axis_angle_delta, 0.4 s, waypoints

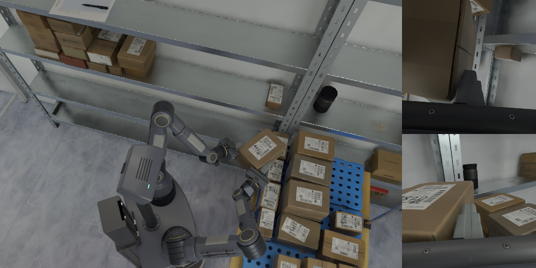R 602 32 1131, 88 48 4, 48 -88 1, 0. L 522 173 1137, 93 16 -35, -19 98 -6, 0. Base. Camera 34 -440 2583, 19 45 -87, 94 -35 2

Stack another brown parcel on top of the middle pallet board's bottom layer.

right position: -1.1 1.7 0.4; rotation: 0.17 -0.21 0.96 2.6; gripper: 0.0
left position: 0.5 -1.5 0.3; rotation: -0.14 -0.25 -0.96 2.4
base: 1.0 -1.5 -2.3
